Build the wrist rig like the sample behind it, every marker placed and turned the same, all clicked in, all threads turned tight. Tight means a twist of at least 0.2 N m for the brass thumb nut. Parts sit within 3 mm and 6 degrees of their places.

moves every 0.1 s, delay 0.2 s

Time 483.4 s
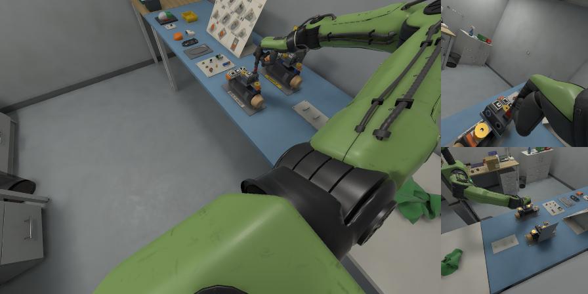C561 R541596402467594511422466553000t521544580i517546624m506544575r490540566e594533322

R501504499499499500500
R501501499499498500500i501488495
R501497499500497500500
R501494499500497500500i501489495
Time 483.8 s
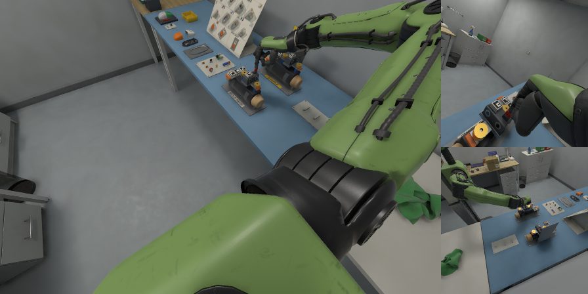C562 R541596402467594511422467553000t521544580i519546624m506544575r490540566e593532322

R501490499500497500500i502490495
R500489499500497500500i500499500
R499493500i499503501
Ri499504502
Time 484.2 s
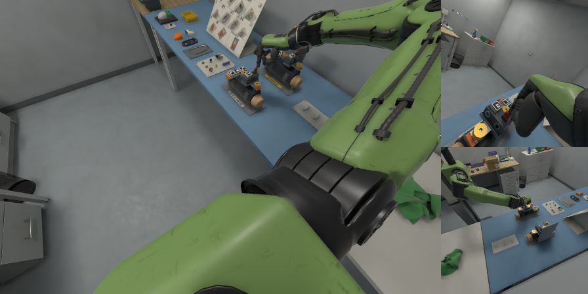C562 R541594402467594510420467551000t521543581i519540622m506544575r490540566e592531322

R500500500i499504502
Ri499504501
R499500499
R495502498
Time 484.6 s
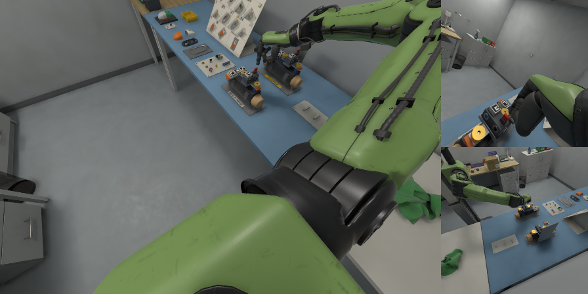C562 R541592402467594509420467549000t521544580i518545624m506544575r490540566e592530322

R491504496
R488506494500499500500
R486507492
R487506493
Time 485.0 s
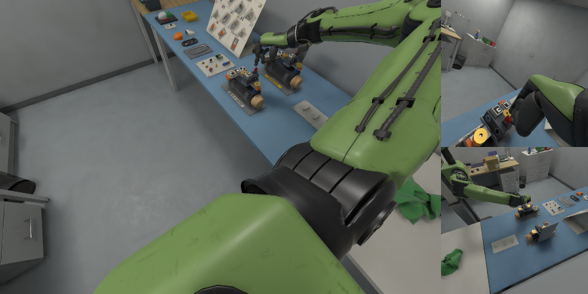C562 R538594400467594509419467549000t521544580i518545623m506544575r490540566e592530322

R490504494
R492503495
R494502497
R497501498
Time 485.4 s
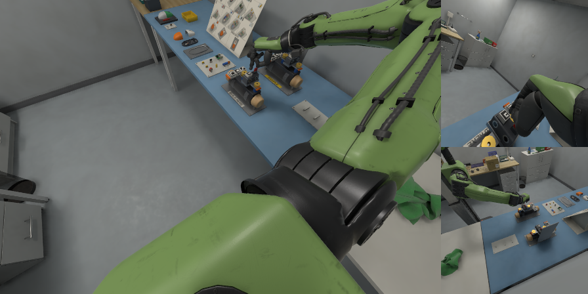C562 R533596398467594509419467548000t521544580i518545623m506544575r490540566e592531322

hold
R500500499
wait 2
R500503500
R501506499500501499500
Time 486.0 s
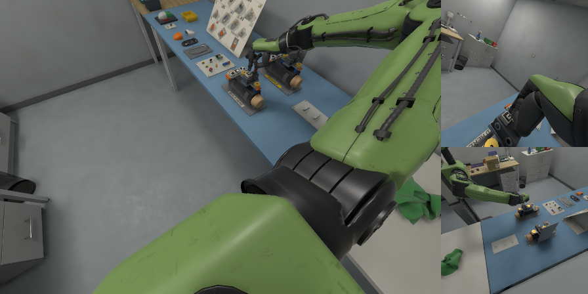C562 R532596397467594509419467548000t521544580i518545623m506544575r490540566e592531322

R501506499
R500505500500502500500
R500503500
R500503499
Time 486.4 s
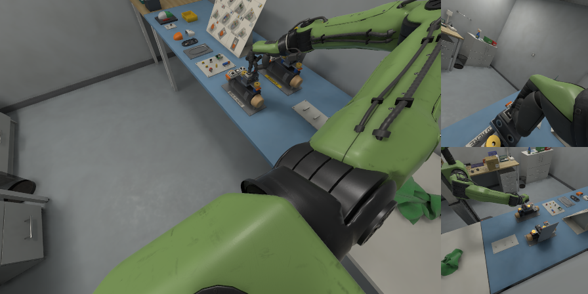C562 R533598397467594509419467549000t521544580i518545623m506544575r490540566e592531322

R500502500500501500500
R499503500
R499503500500501500500
R500504499500501500500i500502501
